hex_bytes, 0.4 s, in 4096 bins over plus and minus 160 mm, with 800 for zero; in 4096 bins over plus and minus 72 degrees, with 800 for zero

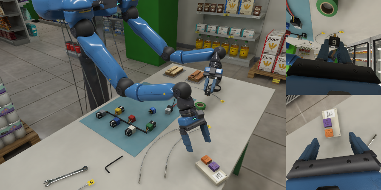R 198 599 585, 27 85 -46, -86 0 -51, 86. L 335 565 952, -35 70 -63, 87 0 -49, 27. Base. Camera 693, -2 52 85, 100 4 0

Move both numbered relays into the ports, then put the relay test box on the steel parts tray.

7A47E98E5800800800157800800800800800800FFF800800800
